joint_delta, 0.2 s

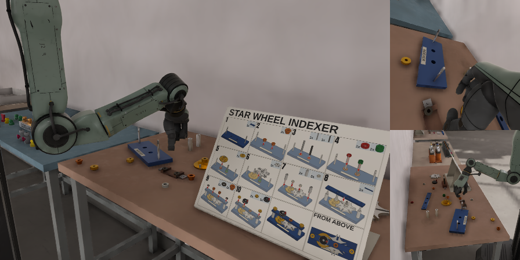R joints 1 -8 118 32 -89 -52, 446 115 89, 0 2 -100, 54 84 1, 21, tips 22 28 129, 23 85 130, 8 52 89, -14 49 79. Torso joints 776. Base. Camera 7 -821 442, 47 84 -27, 87 -49 -1

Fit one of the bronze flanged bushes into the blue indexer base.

R575519457520473412499t500500500i500500500m500500501r500500500
